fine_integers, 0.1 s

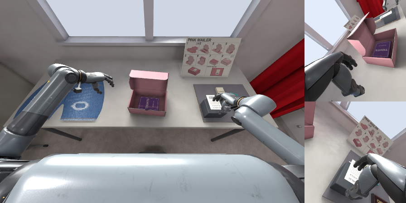R 416 -393 139, 2 0 -100, 100 -6 2, 71, tips 17 3 124, 28 90 125, 6 91 125, -17 91 121. L 512 284 184, 6 -6 -100, -69 72 -8, 64, tips 17 -7 124, 27 -87 125, 6 -87 125, -16 -87 121. Base. Camera 118 0 669, 52 0 -85, 0 -100 0
41638,-39258,13869,22762,21440,193,7071,1662,307,12387,2751,8999,12485,560,9059,12460,-1651,9056,12085,51227,28415,18407,-11621,28852,-1242,6379,1669,-665,12360,2722,-8700,12482,560,-8688,12466,-1618,-8704,12114,0,0,0

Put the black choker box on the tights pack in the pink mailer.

42060,-45259,13758,22669,21540,194,7158,1669,273,12384,2741,9008,12508,560,9137,12460,-1694,9035,12086,51253,28419,18398,-11623,28852,-1229,6418,1678,-629,12360,2767,-8717,12482,560,-8709,12468,-1665,-8721,12115,-4,0,-1
